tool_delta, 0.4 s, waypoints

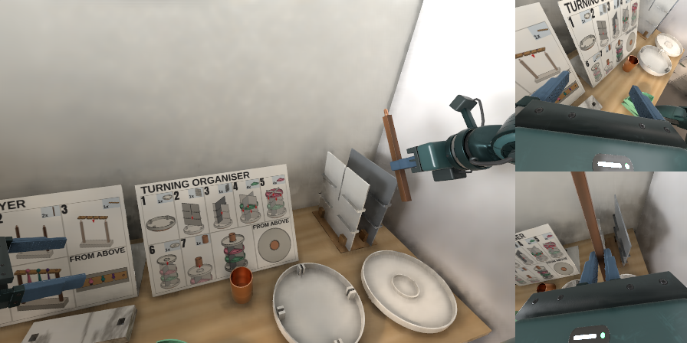R 321 248 431, -20 63 75, 97 2 25, 13. L -341 341 252, 54 58 61, 75 -1 -66, 110. Base. Head -14 32. Camera 597, 0 52 85, 100 0 0

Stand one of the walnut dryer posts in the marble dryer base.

R500499499500500500487 L500500499500500500500 B476560501
